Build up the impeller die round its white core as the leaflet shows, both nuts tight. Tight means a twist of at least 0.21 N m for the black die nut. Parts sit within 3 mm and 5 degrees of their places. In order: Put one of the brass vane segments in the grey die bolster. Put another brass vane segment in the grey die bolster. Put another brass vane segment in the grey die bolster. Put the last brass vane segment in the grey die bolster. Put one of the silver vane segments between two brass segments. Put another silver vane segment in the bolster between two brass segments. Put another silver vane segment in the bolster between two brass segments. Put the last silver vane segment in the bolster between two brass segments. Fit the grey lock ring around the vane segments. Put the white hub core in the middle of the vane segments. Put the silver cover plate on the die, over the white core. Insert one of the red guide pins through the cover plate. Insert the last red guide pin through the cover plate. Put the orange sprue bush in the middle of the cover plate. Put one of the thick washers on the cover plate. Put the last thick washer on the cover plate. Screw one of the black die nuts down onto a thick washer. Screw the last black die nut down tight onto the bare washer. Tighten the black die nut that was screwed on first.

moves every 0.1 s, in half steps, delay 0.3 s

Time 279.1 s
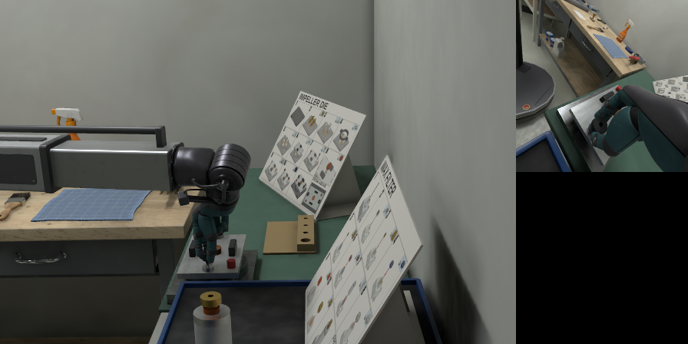C517 R469651599495600496463501593022t513526622i524562623m507564623r492528565l483531556e462600583

R500508500
R500508500
R501500501
hold
hold
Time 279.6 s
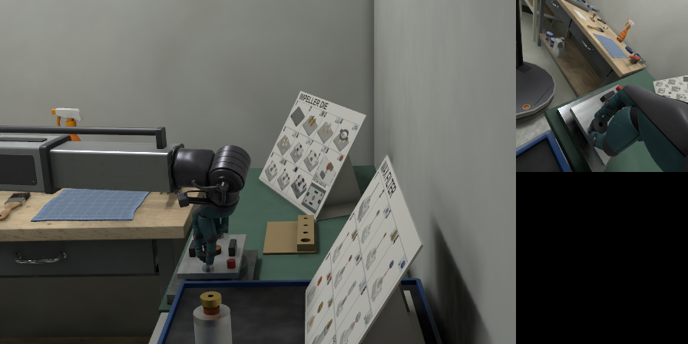C517 R469652599495600497463501593022t514526622i523562623m506563623r492528565l483531556e462601582

hold
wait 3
R501498501
R500496503
R500496503
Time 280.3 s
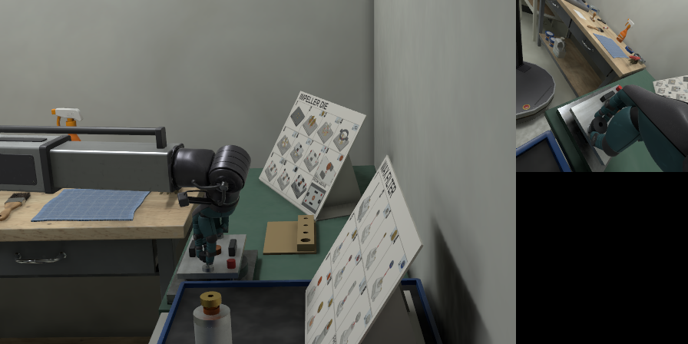C517 R469651599495600496463501593022t514526622i523562623m506563623r492528565l483531556e462601582

hold
hold
hold
R501502501
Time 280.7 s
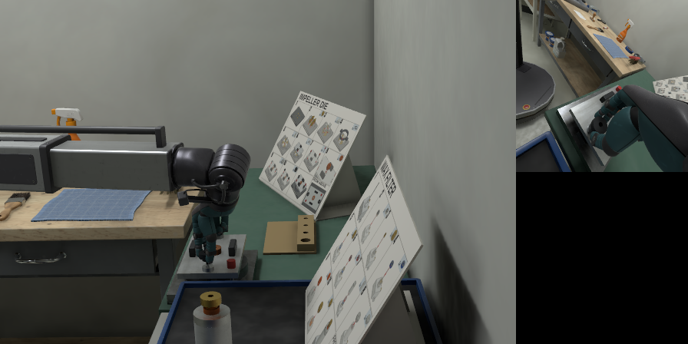C517 R469651599495600496463501593022t514526622i523562623m506563623r492528565l483531556e462600583

R503504503
R503506503
R501506501
R501506501
R501508501
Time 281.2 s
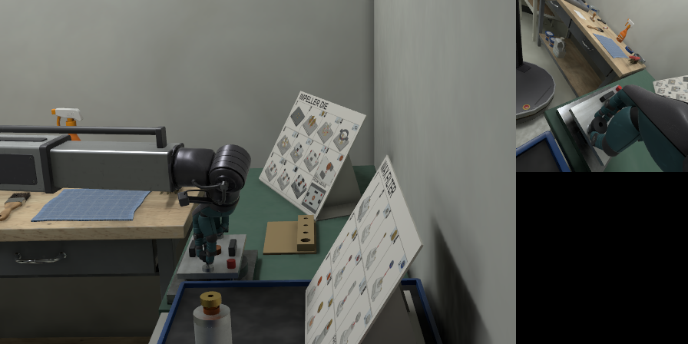C517 R470652599495600496463501593022t514526622i523562623m506563623r492528565l483531556e462601583

R501508501
R501506501
R500504500
R500502500
